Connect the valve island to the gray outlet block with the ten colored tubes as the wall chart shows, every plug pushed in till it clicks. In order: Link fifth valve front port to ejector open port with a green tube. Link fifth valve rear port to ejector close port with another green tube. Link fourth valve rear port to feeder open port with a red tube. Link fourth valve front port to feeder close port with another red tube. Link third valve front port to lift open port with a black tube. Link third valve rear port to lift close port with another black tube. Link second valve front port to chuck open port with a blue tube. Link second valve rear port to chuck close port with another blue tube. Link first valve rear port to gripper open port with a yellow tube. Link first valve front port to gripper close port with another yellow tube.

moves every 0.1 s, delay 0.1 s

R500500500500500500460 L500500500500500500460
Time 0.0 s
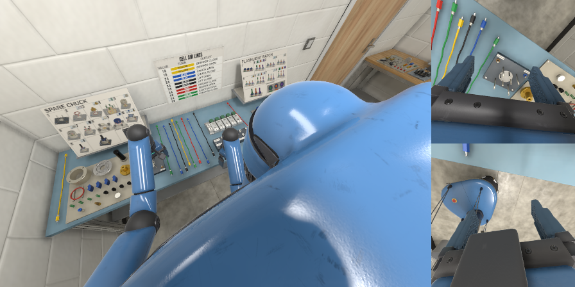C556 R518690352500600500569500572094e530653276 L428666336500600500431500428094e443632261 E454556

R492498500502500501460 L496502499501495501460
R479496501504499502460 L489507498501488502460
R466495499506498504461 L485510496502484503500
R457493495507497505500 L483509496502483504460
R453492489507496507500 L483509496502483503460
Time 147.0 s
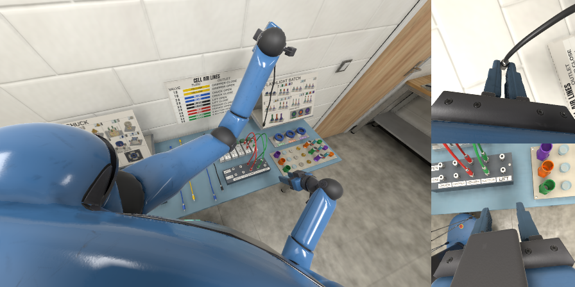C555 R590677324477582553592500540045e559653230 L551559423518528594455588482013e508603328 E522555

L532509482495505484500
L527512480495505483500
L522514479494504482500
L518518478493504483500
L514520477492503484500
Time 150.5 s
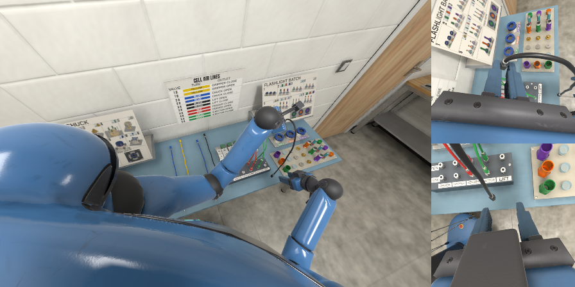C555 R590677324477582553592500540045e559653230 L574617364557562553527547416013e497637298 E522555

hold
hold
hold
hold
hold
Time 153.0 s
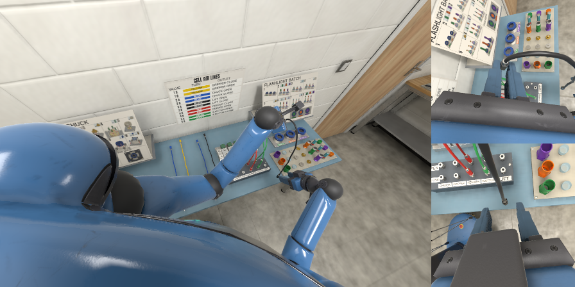C555 R590677324477582553592500540045e559653230 L574617364557562553527547416013e497637298 E522555

hold
hold
hold
hold
hold
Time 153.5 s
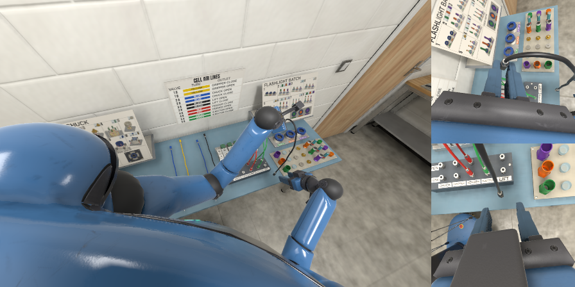C555 R590677324477582553592500540045e559653230 L574617364557562553527547416013e497637298 E522555

hold
hold
hold
hold
hold
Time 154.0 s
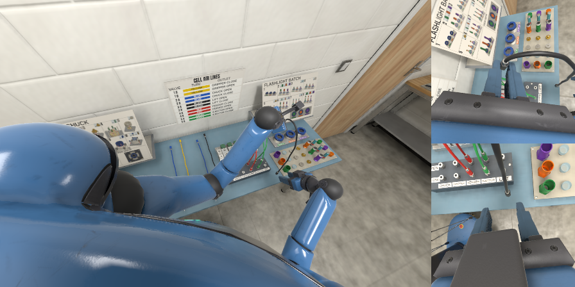C555 R590677324477582553592500540045e559653230 L574617364557562553527547416013e497637298 E522555

hold
hold
hold
hold
hold
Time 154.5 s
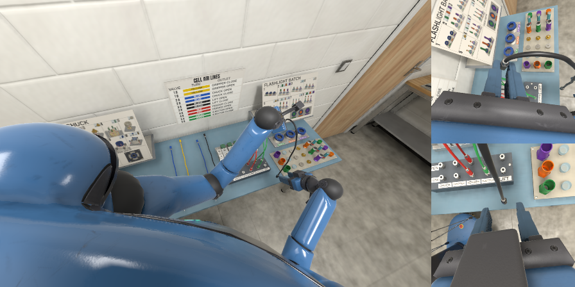C555 R590677324477582553592500540045e559653230 L574617364557562553527547416013e497637298 E522555

hold
hold
hold
hold
hold
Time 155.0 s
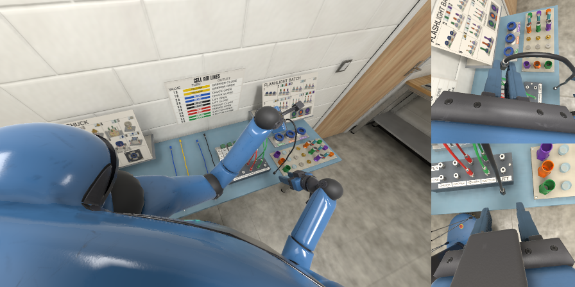C555 R590677324477582553592500540045e559653230 L574617364557562553527547416013e497637298 E522555

hold
hold
hold
hold
hold
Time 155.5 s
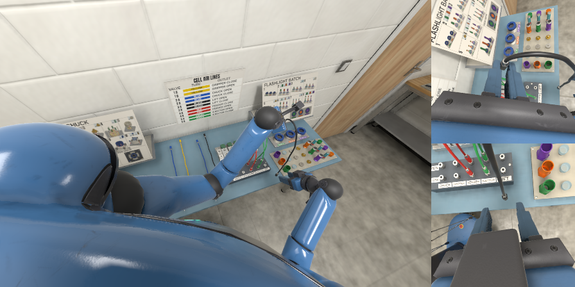C555 R590677324477582553592500540045e559653230 L574617364557562553527547416013e497637298 E522555

hold
hold
hold
hold
hold
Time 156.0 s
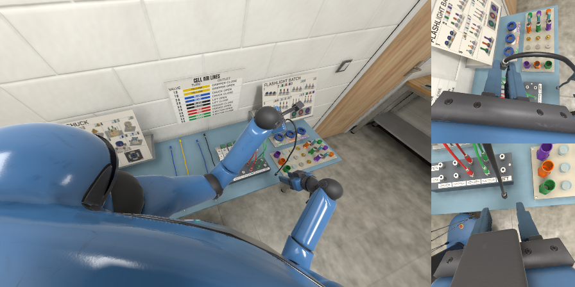C555 R590677324477582553592500540045e559653230 L574617364557562553527547416013e497637298 E522555

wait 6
R500502501
R498511508
R495521516499500499500
R493526519
R493526518
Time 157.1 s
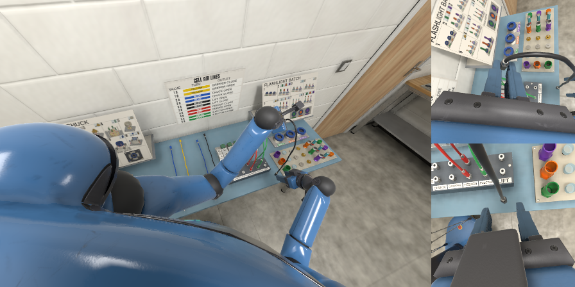C555 R588683329478582552592500540045e560653232 L574617364557562554527547416013e497637298 E522555

R495520514
R497512508501500500460
R498506504501500500460
R499503501500500500460
hold
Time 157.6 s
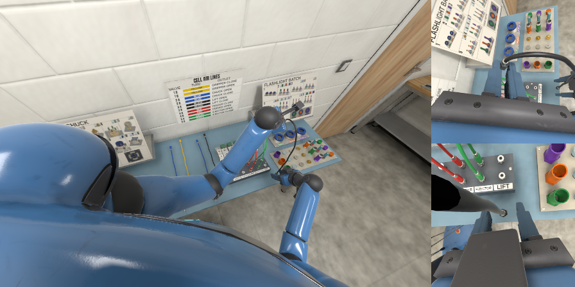C555 R586692334478582552592500540045e561653234 L574617364557562553527547416013e497637298 E522555

hold
R500499501500500500470
hold
R499500500
hold
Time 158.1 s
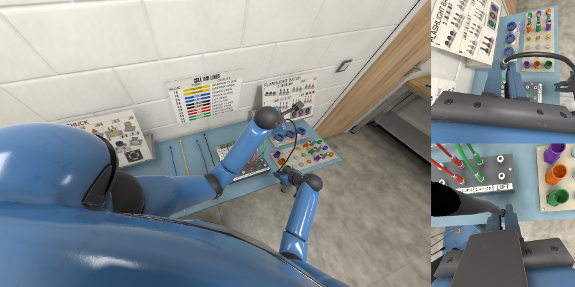C555 R586692334478582552592500540011e561653234 L574617364557562553527547416013e497637298 E522555

hold
hold
hold
R499500504 L491510502497500499500
R498500508 L481522505494501499500
R496500511 L473531507492501499500
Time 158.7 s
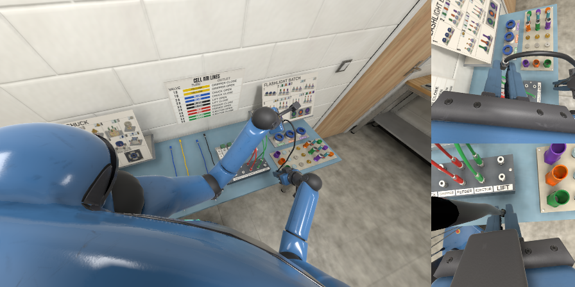C555 R586692336478582552592500540011e561653235 L572620365558564551527544415013e495638298 E522555

R495501512 L468536508491501499500
R495501513501500500500 L465540507491501498500
R496500514 L465541506491501498500
R495500516 L466541506491501498500
R494501517 L468541507491500498500
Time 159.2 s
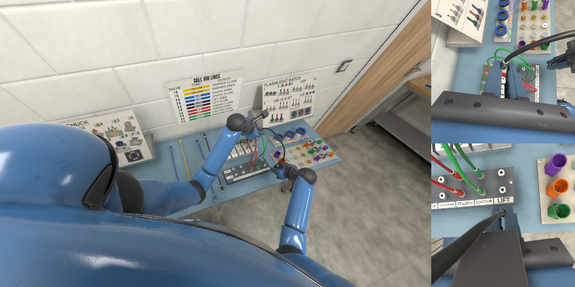C555 R584692343478582553592499540011e563652239 L554641368561569539526529408013e480645294 E522555

R495501518 L470543508491500498500
R494502519501500501500 L472545510491499498500
R493501518 L474545510492498498500
R493501517 L474545510493498498500
R494502516 L474545509493498497500
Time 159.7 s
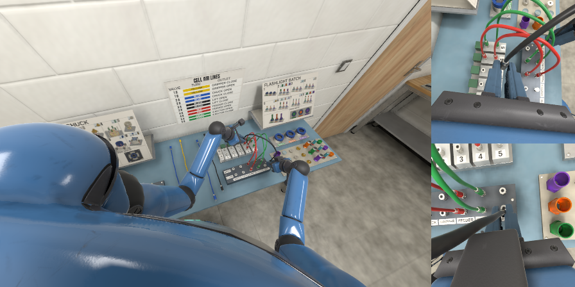C555 R580693353477581554592500540011e564650246 L538666373563572528529512405013e468649289 E522555

R495503514 L477546509493498497500
R495504512 L488547510494498497500
R495505511 L500546510496499497500
R497504509 L507540509
R497504507 L510531506500499500500
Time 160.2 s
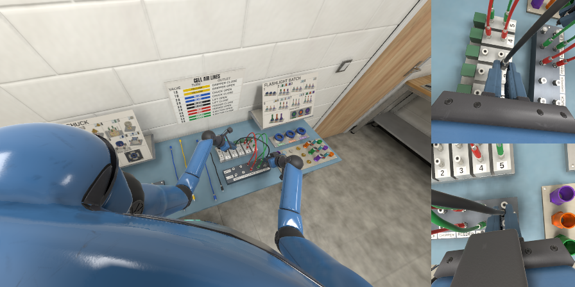C555 R577696360477581554592500540011e565649253 L531692379567571522531499405013e465649290 E522555

R498502504 L508516503
L503504500500500500500
R500499499
hold
hold
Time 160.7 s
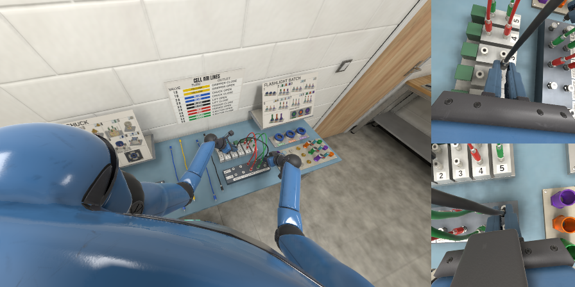C555 R577697362477581554592500540011e565648255 L534698380567571522532499405013e466648293 E522555

hold
R499502503500501500500 L504500501
R498503505 L508501502
R498505504 L514503504
R499506503 L518504506
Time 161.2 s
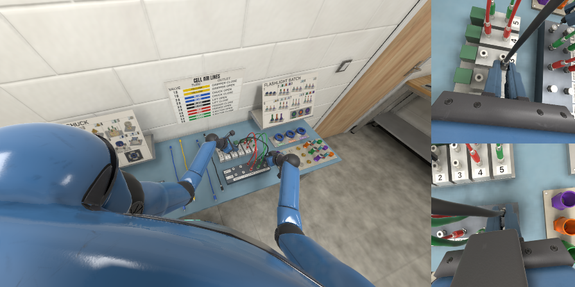C555 R576697363477581554592500539011e565648255 L536698381567571522532499405013e467648294 E522555

R499505502 L514504505
R500503501 L509504503
R500502500 L504504501
L501503500
R499502500 L500504500
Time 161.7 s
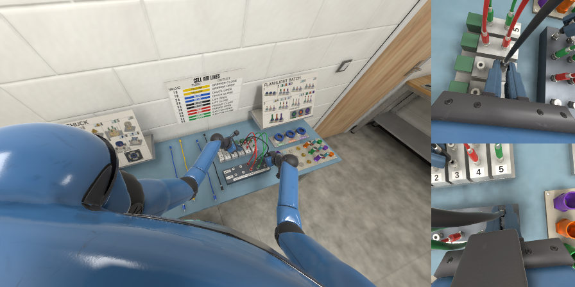C555 R576700364477581554592500539011e565647256 L542701383567571522532499405013e470646298 E522555

R500505500 L500505500
R500507500 L500507500
R500509500 L500509500
R500512501 L500512500
R499513501 L500514500
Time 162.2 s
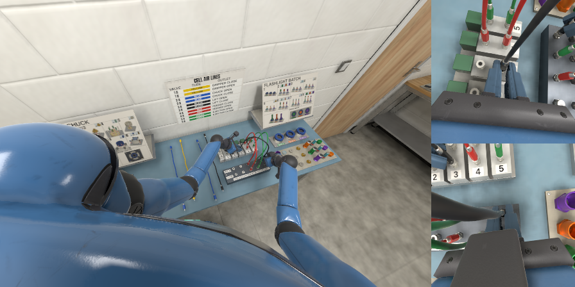C555 R576702365478580555592499539011e566647258 L543703384568570523532500405013e471646300 E522555

R499513501
hold
hold
L500509500499500501500
R500508501 L500508500
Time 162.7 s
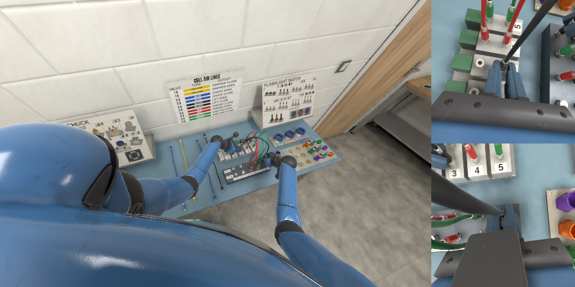C555 R576703366478580555592499539011e566647258 L543704384568569523532500405013e471646300 E522555

R500504501499500500500 L500504500499500501500
R500499500 L500499500500500501500
R500498500500501500500 L500498500500500500500
hold
R500498500501500500500
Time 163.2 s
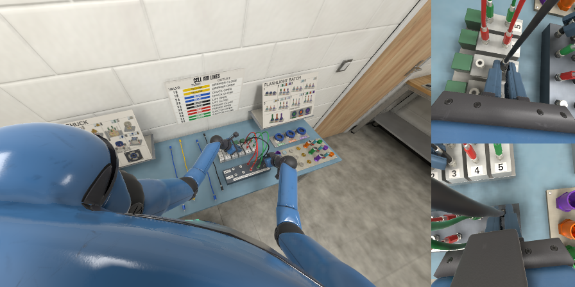C555 R575703364478581555592500538011e565647256 L542704382568570522532499405013e470646297 E522555

hold
hold
hold
hold
R500499500 L500499500
R500500500500501500515 L500500500500500500514
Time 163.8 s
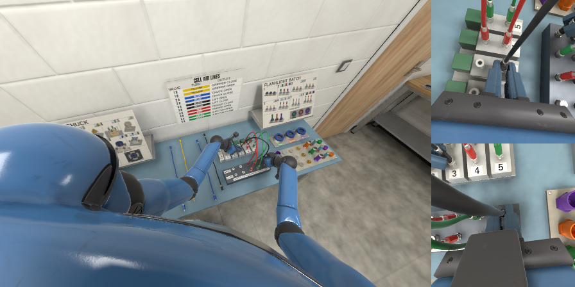C555 R576703364477581555592500539011e565647256 L542704383568570523532500405013e470646298 E522555

hold
hold
hold
hold
hold
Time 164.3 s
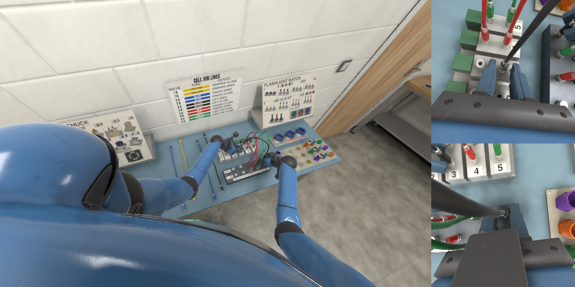C555 R576703365478581555593500538026e565647256 L542704383568570523532500405027e470646298 E522555

R500499499 L498499499
R502493495 L494494497
R504486490 L488488495
R505479485 L482482494
R509476482500500500519 L479479493501501500500
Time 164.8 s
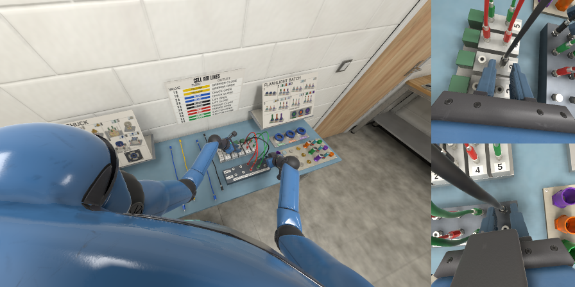C555 R577699361478581555593500538026e565648254 L538701381568570523532500405027e469647296 E522555

R523479482501501499500 L478483498506503504500
R539484484501503498500 L480491503511505508500
R548490485501505497500 L484498507513506510500
R550495484502505497500 L488501509513507510500
R547496478502505497500 L490502510513507510500
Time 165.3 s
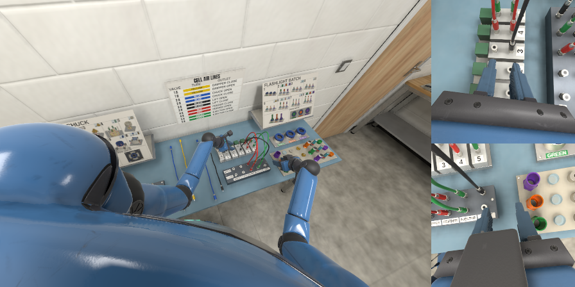C555 R595689352484580558594495533045e567650249 L528694383562573529523519405027e465649290 E522555

R537494472501505498500 L489502510513507511500
R505489469500502500500 L489501509513507511500
R475485468499498502500 L488501509512507511500
R466482467498495503500 L488501509512507512500
R469482466497492503500 L488500510512508512500
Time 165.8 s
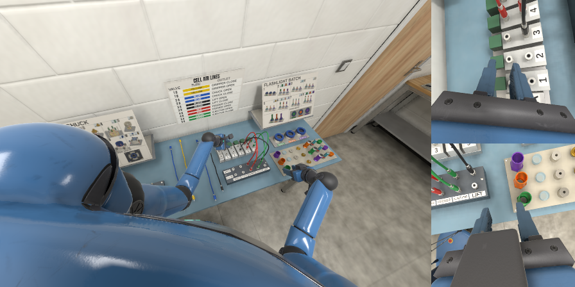C555 R600684336485580559595495530045e565652239 L521696388551577540503544410027e464650290 E522555

R474484470497493502500 L489499510511508512500
R479487477496495502500 L489499510511507512500
R487493488 L488499509511507513500
R495498497 L487498509511508513500
L486497510511508513500
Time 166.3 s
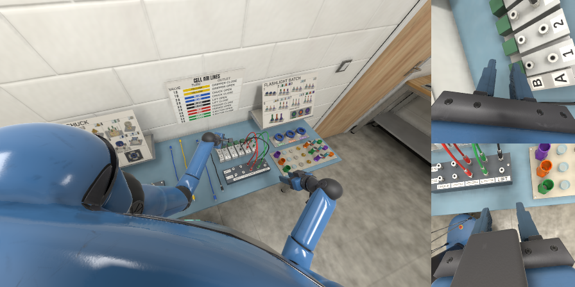C555 R590677324478582553592500538045e559653231 L515695393539578550477560423027e464650289 E522555

L486498510510507513500
L485499510509507514500
L485499511509507515500
L484500512508507515500
L484502512507507515500
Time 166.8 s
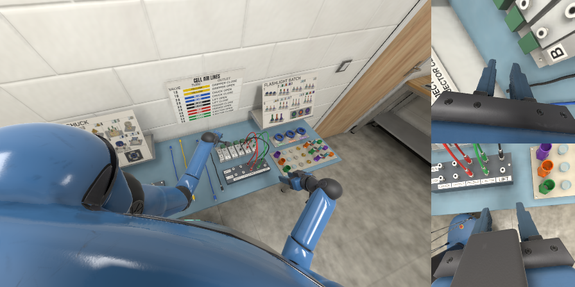C555 R590677324478582553592500539045e559653231 L507695399526576559450563440027e464650289 E522555

L483503512506507515500
L483503511506507515500
L483502510505508516500
L484501508504508516500
L484500507504508516500
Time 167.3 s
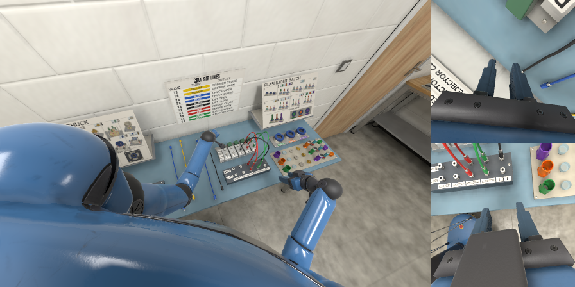C555 R590677324478582553592500539045e559653230 L498696405514575564428552455027e465649292 E522555

L484500505503508516500
L484499504502508516500
L484499504502508516500
L484501506502508516500
L484503508502508516500
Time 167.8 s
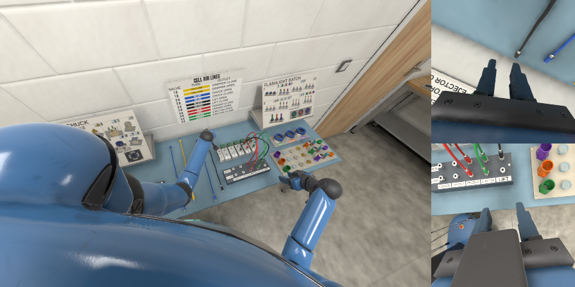C555 R590677324478582553592500539045e559653231 L488696409500574568408526472027e464649293 E522555

L484508513501508516500
L484513519501507515500
L487516523501505511500
L492518521500502506500
L496511512500501503500
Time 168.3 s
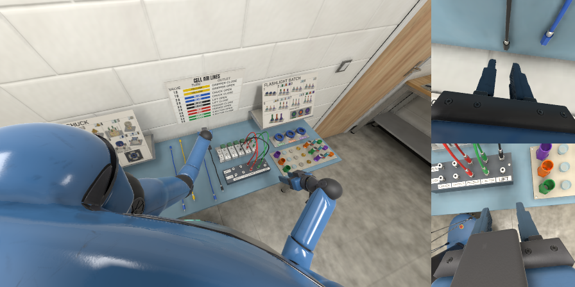C555 R590677324478582553592500539045e559653231 L480703418490571570401501484027e465646300 E522555

L499503504
R500499499 L500500499
hold
hold
hold
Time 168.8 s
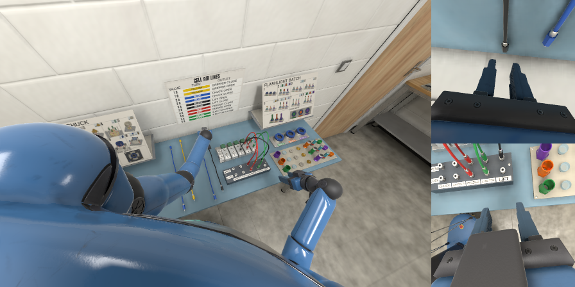C555 R590677324478582553592500539045e559653231 L480705420489571570401500485027e466644304 E522555

L499510508
L498520514
L498520511
L499517505
L500512501
